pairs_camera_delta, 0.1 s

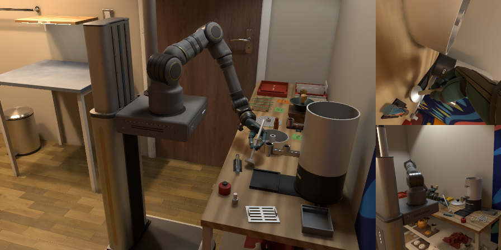R 252 82 1241, -35 77 -54, 91 14 -39, 2, tips 13 32 105, 20 48 105, 5 46 106. Base. Camera 661, -1 -91 -42

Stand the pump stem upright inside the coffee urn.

position x=+0 y=-8 z=-4 rotation rx=+5.4 ry=+3.3 rz=-3.6 grip=-2 thumb thumb_x=+0 thumb_y=+8 thumb_z=-2 index index_x=-1 index_y=-3 index_z=-1 middle middle_x=+0 middle_y=-5 middle_z=-2 | base forward=+0 left=+0 turn_left=+0.0
